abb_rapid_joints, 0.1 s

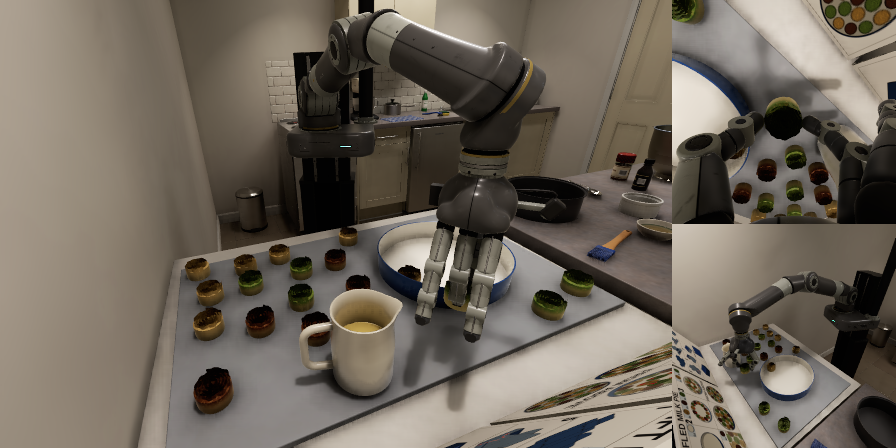R joints -20 66 13 42 -39 84 31, 759 308 130, 4 -1 -100, 90 -43 4, 48, tips 0 -37 176, 30 114 165, 0 34 178, -30 118 162. Torso joints 859. Base. Camera 1183 153 435, -90 -9 -43, -8 100 -4
MoveAbsJ [-19.7,66.1,12.9,42.1,-38.6,84.3,30.5], vmax, fine, tool0;
g_MoveTo 47.6;
Set_thumb [0.0,-37.3,175.9];
Set_index [30.3,114.4,165.4];
Set_middle [0.0,33.6,177.8];
Set_ring [-30.3,118.3,162.5];
Set_torso [859.0];
Set_base [0.0,0.0,0.0];

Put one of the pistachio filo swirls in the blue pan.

MoveAbsJ [-17.7,58.8,14.8,53.8,-38.3,80.2,30.9], vmax, fine, tool0;
g_MoveTo 31.8;
Set_thumb [0.0,-34.4,175.0];
Set_index [30.3,114.2,165.7];
Set_middle [0.0,29.8,177.0];
Set_ring [-30.3,115.8,163.9];
